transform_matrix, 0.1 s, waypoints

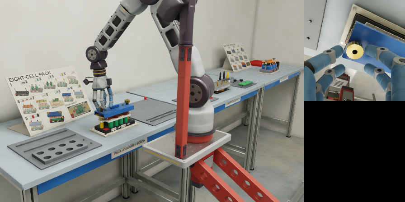R 682 138 997, -10 -5 -99, 41 -91 0, 35, tips 19 -25 147, 18 25 147, -18 25 147, -18 -25 146. Base. Camera -374 989 1430, 64 -72 -29, -74 -67 1
matrix: 0.905 0.414 -0.103 0.682 0.411 -0.910 -0.049 0.138 -0.114 0.002 -0.993 0.997; gripper: 0.035; thumb: 0.019 -0.025 0.147; index: 0.018 0.025 0.147; middle: -0.018 0.025 0.147; ring: -0.018 -0.025 0.146
base: 0.000 0.000 0.000

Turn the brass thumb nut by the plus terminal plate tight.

matrix: 0.412 0.910 -0.048 0.690 0.904 -0.415 -0.098 0.128 -0.109 -0.003 -0.994 0.997; ring: -0.018 -0.024 0.147
base: 0.000 0.000 -0.001
